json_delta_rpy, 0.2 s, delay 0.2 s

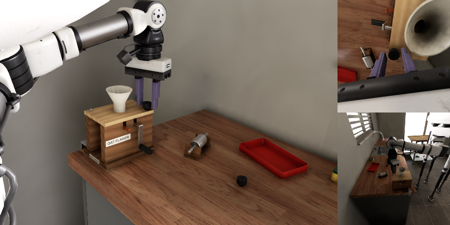R 856 33 958, -1 0 -100, 14 99 0, 34. Base. Camera 102 -248 1261, 89 26 -38, 30 -95 5

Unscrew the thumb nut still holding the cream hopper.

{"arm": {"position": {"x": 0.1, "y": 0.0, "z": -0.6}, "grip": 0.00}}
